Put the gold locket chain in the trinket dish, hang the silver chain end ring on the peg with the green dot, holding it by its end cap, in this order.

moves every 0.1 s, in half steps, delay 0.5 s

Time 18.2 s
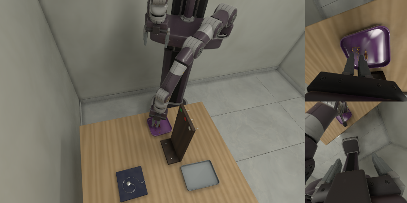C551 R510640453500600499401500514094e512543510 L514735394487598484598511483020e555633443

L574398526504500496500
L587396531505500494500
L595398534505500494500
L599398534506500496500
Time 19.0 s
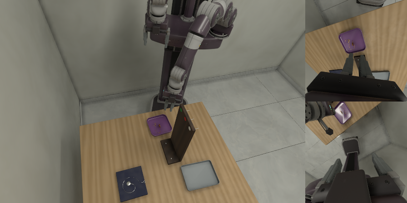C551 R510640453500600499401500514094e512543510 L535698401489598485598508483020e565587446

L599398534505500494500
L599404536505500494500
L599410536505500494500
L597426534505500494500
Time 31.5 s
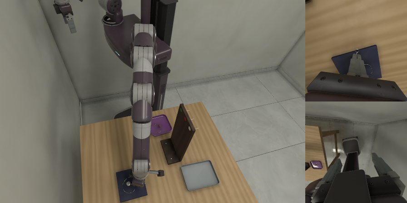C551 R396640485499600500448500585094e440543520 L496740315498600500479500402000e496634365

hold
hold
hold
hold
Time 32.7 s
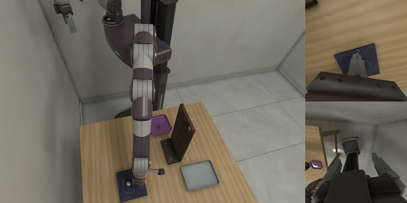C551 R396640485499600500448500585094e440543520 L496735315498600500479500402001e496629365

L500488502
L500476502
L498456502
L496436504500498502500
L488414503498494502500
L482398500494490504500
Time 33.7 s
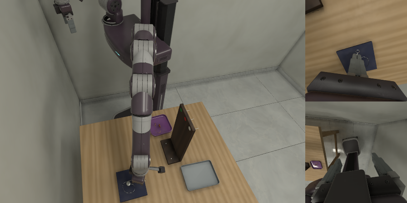C551 R396640485499600500448500585094e440543520 L495725315498600499480499402001e496615365

L474388500490468519500
L478390504492468521500
L481398512494468523500
L480406520498470522500
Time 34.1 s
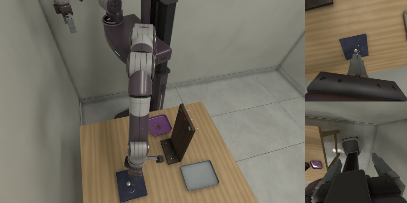C551 R396640485499600500448500585094e440543520 L489701314493599491493491401001e494594370

L474416528500470522500
L469428537502470522500
L462442545502470522500
L454456554504470524500
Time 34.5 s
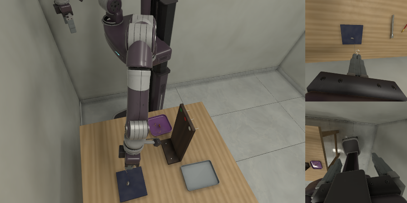C551 R396640485499600500448500585094e440543520 L483675314481596479521484404001e495576380

L447472565508472523500
L442484571510472523500
Re500502500 L432492580512472525500e481470540
L429496586514472525500
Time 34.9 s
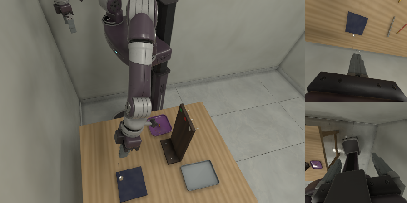C551 R396640485499600500448500585094e440543520 L477661319472593474542487410001e494564391

L429498588516474523500
L427498590518476523500
L427498590520476522500
L427500590522476522500
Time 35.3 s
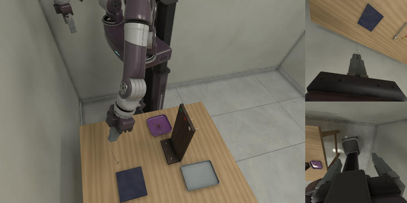C551 R396640485499600500448500585094e440543520 L466656333463588471561500421001e491557401

L427500590526476522500
L427498588528478522500
L425494589528478520500
L427492588530478520500
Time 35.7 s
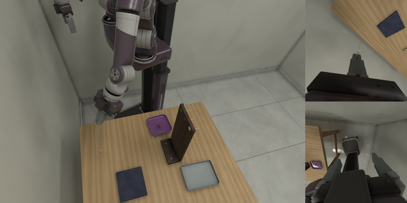C551 R396640485499600500448500585094e440543520 L450656351454585473574520436001e486553410

Re500502500 L431492586532478519500e478494520
L434490580534480519500
L442490573536482517500
L449488564538482517500
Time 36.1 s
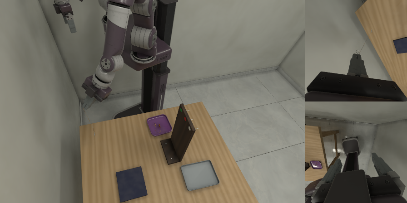C551 R396640485499600500448500585094e440543520 L434656369446581479579541455001e482552418

L456488554537484515500
L462490547533486511500
L469494539527490510500
L476494530523492508500
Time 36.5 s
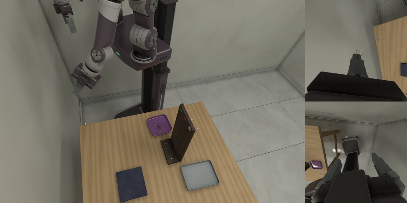C551 R396640485499600500448500585094e440543520 L419654386438577488578559480001e478551422

L486496519516496505500
L491498513508498503500
hold
hold
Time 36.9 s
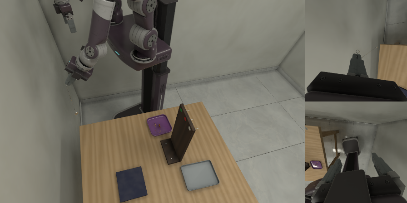C551 R395640485499600500448500585094e440543520 L410652397432573499573568504001e474551423

hold
hold
hold
hold
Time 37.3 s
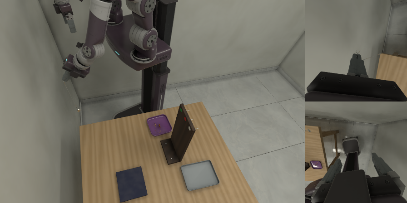C551 R395640485499600500448500585094e440543520 L407652401429571504571570513001e473551422

L502500500
hold
hold
hold
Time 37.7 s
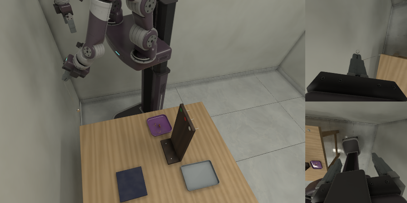C551 R395640485499600500448500585094e440543520 L407652401429571504570570513001e473551422

hold
B496502504
B489506512
B481511521
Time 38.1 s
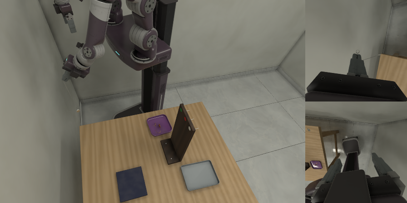C551 R395640485499600500448500585094e440543520 L407652400429571504570570513001e473552422

B472515530
B464519539
B457522547
B451525553
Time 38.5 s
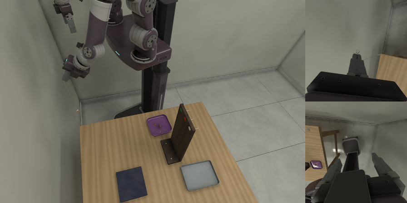C551 R396640484500600500447500585094e442543519 L408652400429571503570570514001e476551422

B446527558
B443528562
B440529566
B438530567
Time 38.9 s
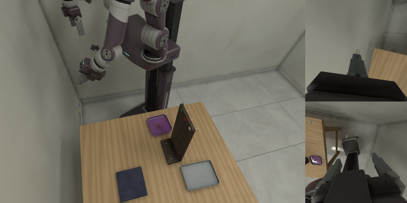C551 R413640477499600500439500579094e456543517 L433652394429571496569570521001e501551423

B437531568
B438531567
B441530564
B445527559
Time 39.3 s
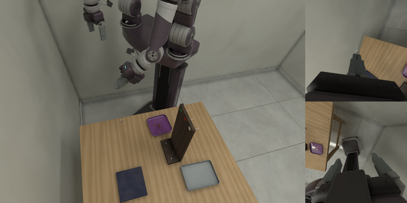C551 R447640467499600500424500565094e479543514 L484652390431571482563570534001e540551431

B450525554
B456522548
B462519541
B470516533
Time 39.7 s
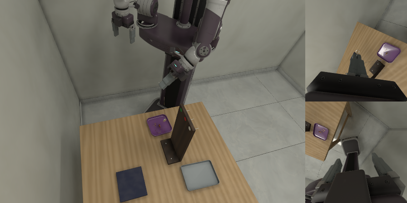C551 R483640464499600499413499549094e504543517 L534652396436570469555570546001e580551447

B478512524
L496500496 B487508515
hold
hold
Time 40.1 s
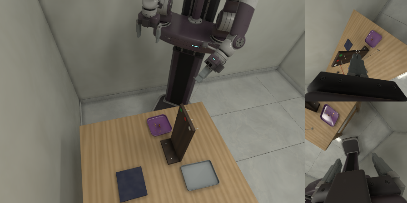C551 R505640467499600499407500537094e521543522 L565652406441570460548570553001e607551465

hold
hold
hold
hold
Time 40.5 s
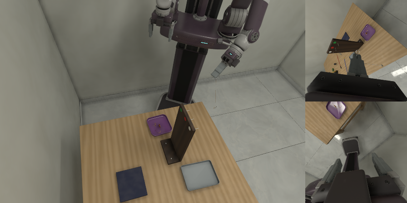C551 R517639469499600499405499530094e527543524 L581652412444570456544570556001e616551471

hold
hold
hold
hold
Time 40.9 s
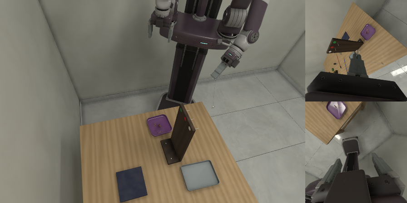C551 R515640468500600499405500531094e527543524 L579652411444571457545570556001e616551471

L498498498500498502500
L496498494502496506500
L491500485507492509500
L486502475509490513500
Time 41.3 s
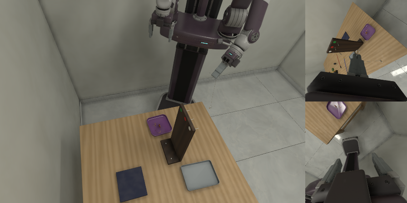C551 R516640468499600499405500531094e527543524 L580652412444571457545570556001e616551471

L479502466512486519500
L476502458516482523500
L470506448518480527500
L465512441519480531500
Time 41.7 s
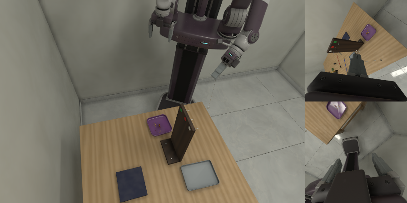C551 R516640469500600499405500531094e527543524 L579652410443570457541570558001e615552469

L462518435521480530500
L460522433523480530500
L460528435523480530500
L461534439523480530500
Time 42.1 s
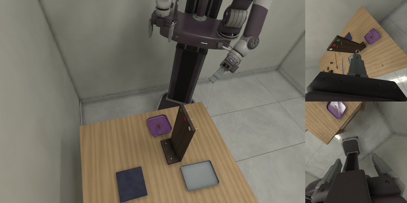C551 R516640468499600499405500531094e527543524 L573653400437564457521567571001e614557460

L468534449520482526500
L472532456518484525500
L477526466514488519500
L484520473511492513500
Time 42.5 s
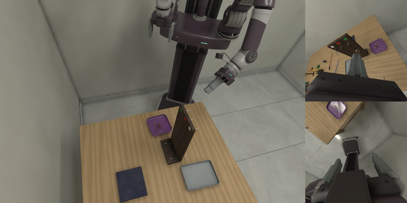C551 R516640468499600499405500531094e527543524 L566658387430557458499558582001e611568446

L491512485507494509500
L495506492
L498502498
hold
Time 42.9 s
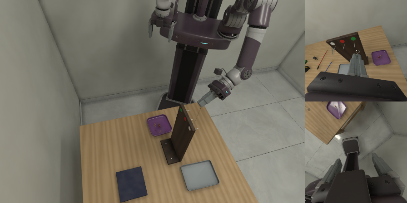C551 R516640468499600499405500531094e527543524 L559666376424550458479542588001e609580437

hold
hold
hold
hold
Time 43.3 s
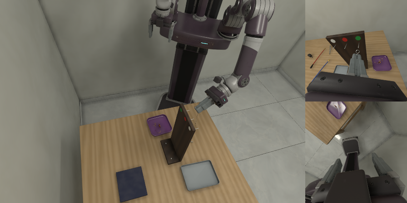C551 R516640468500600499405500531094e527543524 L557668372423547458474537589001e608583434

hold
hold
hold
hold
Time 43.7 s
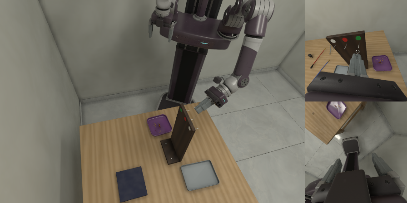C551 R516640468500600499405500531094e527543524 L557668372423547458474538589001e608583434

hold
hold
hold
hold
